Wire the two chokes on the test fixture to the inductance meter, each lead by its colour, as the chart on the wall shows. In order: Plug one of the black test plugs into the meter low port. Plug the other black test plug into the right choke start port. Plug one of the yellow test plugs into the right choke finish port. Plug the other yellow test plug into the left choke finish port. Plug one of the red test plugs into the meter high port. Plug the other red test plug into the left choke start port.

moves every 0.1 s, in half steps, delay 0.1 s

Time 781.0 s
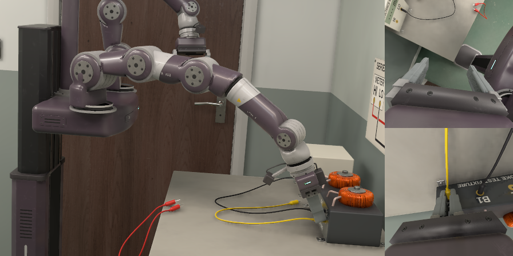C512 R591628610543590499504500600011e508545634 L504562744513594467403504476094e438471758

hold
hold
R498500501500500500506
R486488504
R464468508501498502500
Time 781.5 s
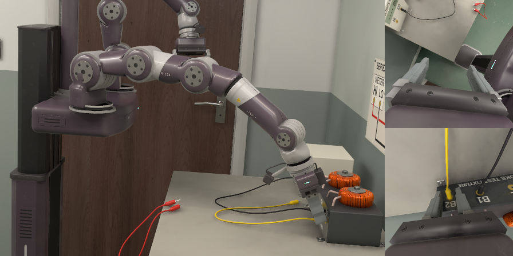C512 R591628610543590499504500600034e508546634 L504562744513594467403505476094e438471758

R451450527501492502500
R447442555499484503500
R459450582500476504500
R481468604500468504500
R499486616500462504500
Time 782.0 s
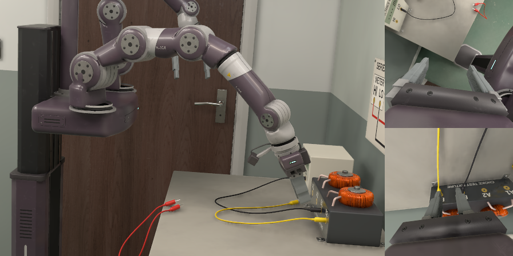C512 R580617621541591503493500600034e504524638 L503562744513594467403505476094e438471758

R507494621502458504500
R507504619503456501500
R506512617502458499500
R506522612504462498500
R506534602504466498500
